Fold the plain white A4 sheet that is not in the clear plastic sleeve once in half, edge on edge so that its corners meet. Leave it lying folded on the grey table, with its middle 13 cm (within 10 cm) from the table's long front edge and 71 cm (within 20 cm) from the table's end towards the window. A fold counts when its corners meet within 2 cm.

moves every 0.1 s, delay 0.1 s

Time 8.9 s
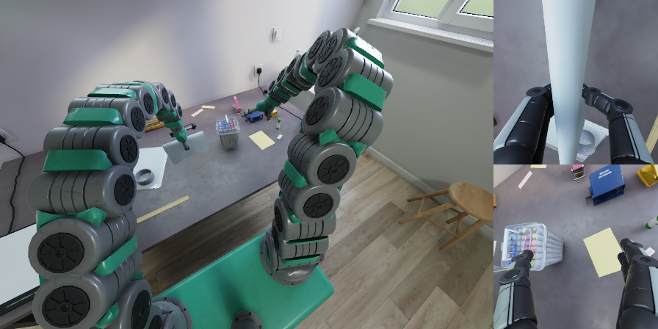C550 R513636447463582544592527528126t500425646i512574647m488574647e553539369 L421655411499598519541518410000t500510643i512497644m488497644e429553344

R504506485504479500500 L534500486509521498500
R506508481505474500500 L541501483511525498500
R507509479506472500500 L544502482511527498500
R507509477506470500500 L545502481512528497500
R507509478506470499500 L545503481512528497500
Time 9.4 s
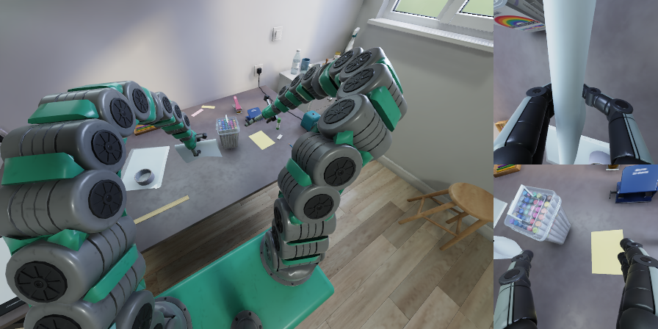C550 R515639437446578531570522568126t500425646i512574647m488574647e571550366 L442656403514593535501535406000t500510643i512497644m488497644e430548332

R507509479506471499500 L545502481512528497500
R506509478506471500500 L545502481511529498500
R506508479506471500500e506510508 L544502483511528497500
R506508479506470499500e499502513 L544502482511528497500
R504508479506470499500e496502515 L544502482512528497500
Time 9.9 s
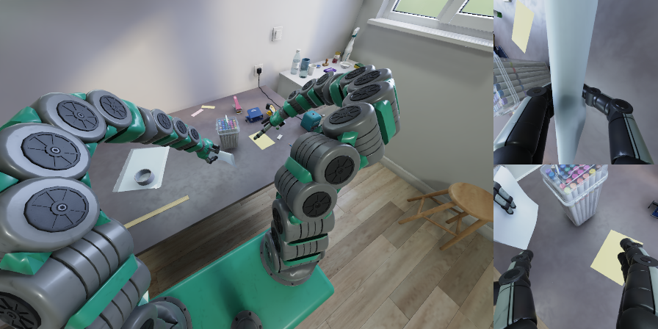C550 R518644425436576509527511596126t500425646i512574647m488574647e577557368 L466657393537583541460554426000t500510643i512497644m488497644e421553325

R505509478505470500500 L543502483512528497500t500497499
R505509478505470500500 L540505485512526497500
R505509478506470499500e489500517 L535511487511522496500
R504508479506470499500e486496517 L525520491509516495500
R503509479506471499500 L515527495507510494500t500497499e486547500
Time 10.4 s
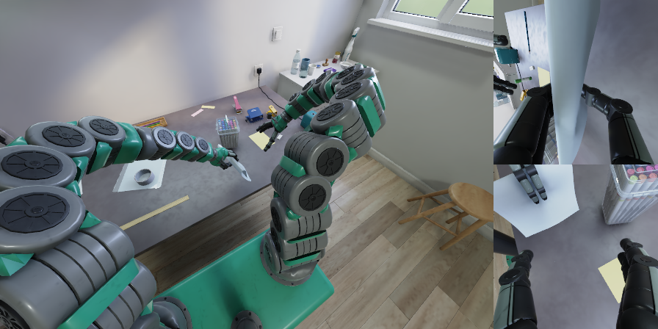C550 R521648413438577483474500597126t500425646i512574647m488574647e574558374 L486661386558573537439569460000t500510643i512497644m488497644e413570323

R499511480505475499500 L506530498505504494500e488542501
R494513480504479499500 L500529499503501494500e490534502
R484518480502486500500 L496527498502500496500e492526503
R477522480501492500500 L495523497502500498500m500503499e494519503
R470525479 L495516498e496512503
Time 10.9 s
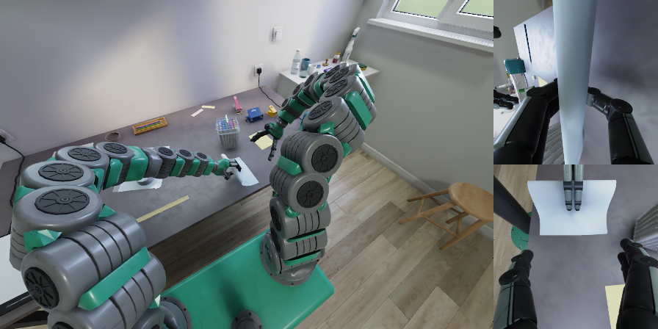C550 R516656402446579470445495583126t500425646i512574647m488574647e568560377 L487675385565565539444576467000t500510643i512497644m488497645e409587324

R468526481 L496510499501500499500e498507502
R470526482500500500500 L498505500m500503499
R474525484
R479524487
R482523489
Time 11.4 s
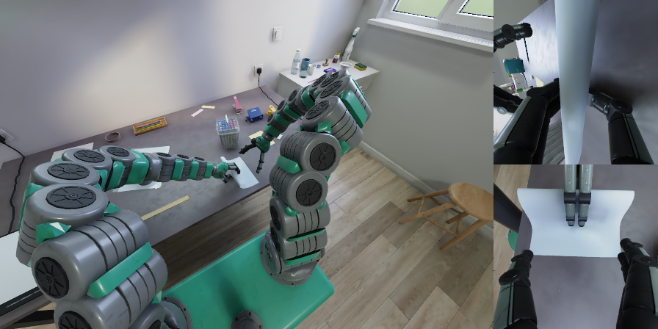C550 R501670393447579469444495583126t500425646i512574647m488574647e562568380 L486677384566564539445577467000t500510643i512497645m488497645e408589324

R488521494
R492519496
R496516497
R498512498 Li500502500
R499508499
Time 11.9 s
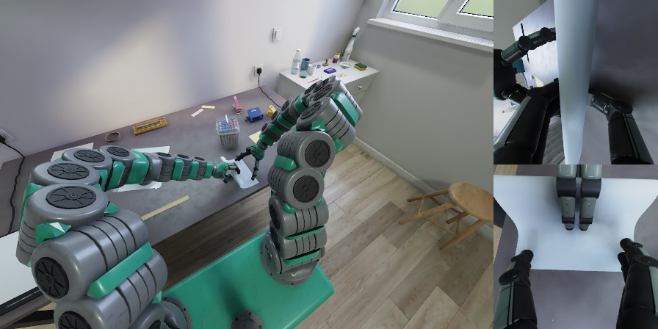C550 R497679391446579469444495583126t500425646i512574647m488574647e559574382 L486677384566564539445577467000t500510643i512497645m488497645e408589324

R499505499 Lt500498499
R500502500
Lt500498500m500502500
Lt500498500i500501500
Lm500501500
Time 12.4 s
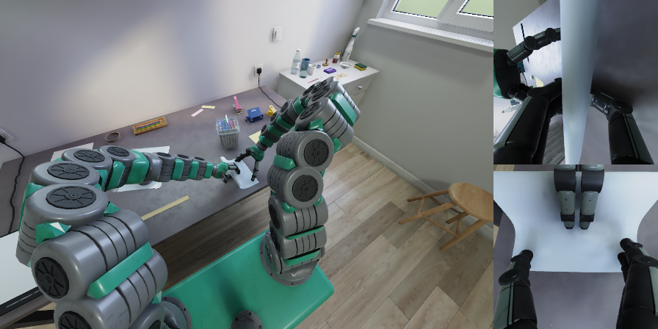C550 R497680391447579469444495583126t500425645i512574647m488574647e559575383 L486677384566564539445577467000t500511644i512497645m488497645e408589324

Lt500499500
Li500501500
Lt500501500i500499500m500500501
Lt500510502i500488503m500488503
L500499500t500528503i500473504m500472504
L500497500t500536502i500459502m500459501
L499496499t500533501i500467500
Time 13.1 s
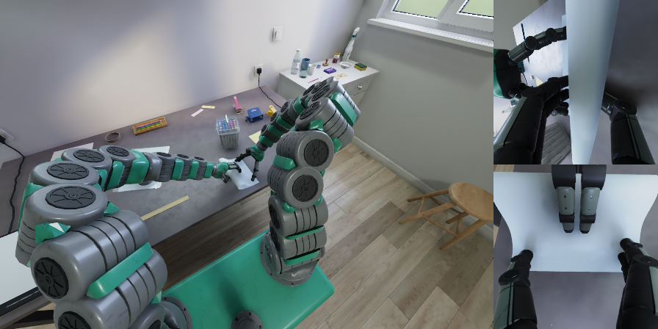C550 R497680391447579469444495583126t500425645i512574647m488574647e559575383 L486676384566564539445577468031t500523645i512475649m488474650e408588324

L496498497t500535500i500476498m500476498
L493499495t500540497i500485498m500486498e495494500
L489499494t500543495i500491498
L486499492499500500500t500543494m500495499
Rt500501501 L483499490498498499500t500543493
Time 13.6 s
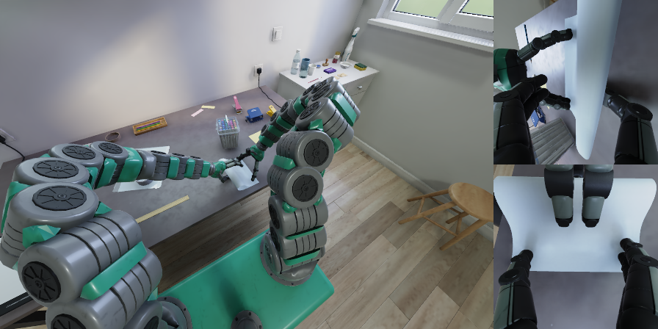C552 R499682380446579470446495584126t500425645i512574647m488574647e560577371 L483676372567564538444577468074t500540644i512449647m488449647e405586314

L480498488496495499500t500542493
L475497486492492497500t500541492
Rt500501500 L473495484488488496500t500539492
L478494486484483493500
L485492491480478492500
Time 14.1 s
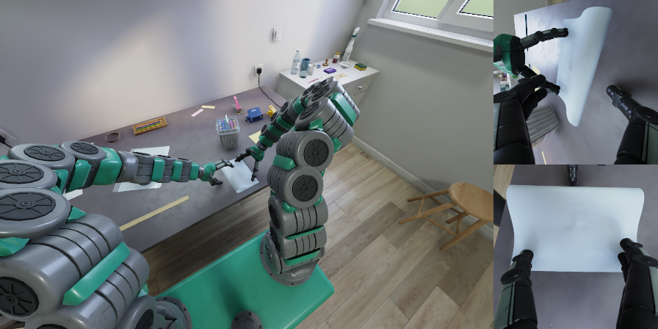C550 R497680391447579469444495583126t500425646i512574647m488574647e559575383 L470669375562567540457573447098t500563643i512448646m488448647e396576316

L493491495476474490500t500521494
L499489496473470488500t500509497
L501489498472469488500t500482506e532464509
L503491501473470489500t500474508
L510500507473470490500t500475506
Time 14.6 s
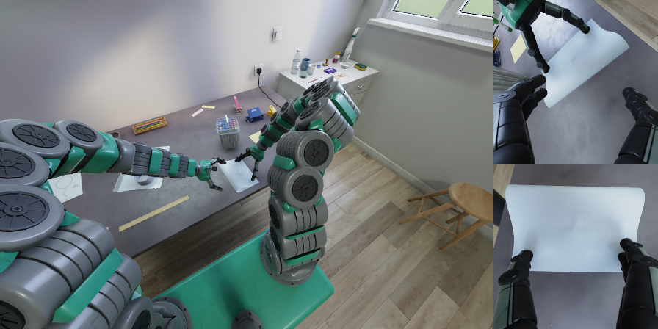C550 R497680391447579469444495583126t500425645i512574647m488574647e559575383 L468664374555574538507541409103t500568643i512448646m488448647e408560319

L517509510474472490500
L516518510479477492500
L510522507486483494500
L502522502493490497500
L498518498497496499500t500499500
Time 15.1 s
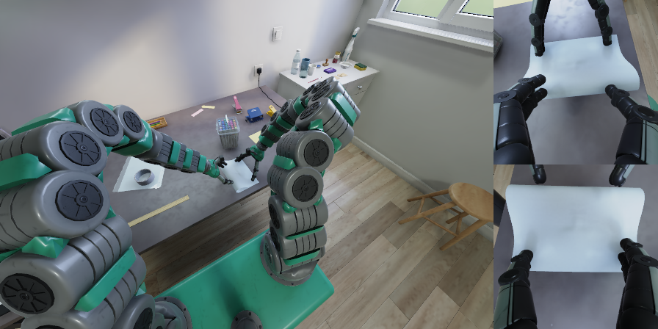C550 R497680391447579469444495583126t500425645i512574647m488574647e559575383 L474673377552579532543508410089t500554645i512448646m488448647e424562329

L495514496t500501500i500501500
L493513496t500497500i500504500m500504500
L494511496t500493500i500507500m500507500
L496510498t500494500i500505500m500505500
L498506499i500503500m500503500
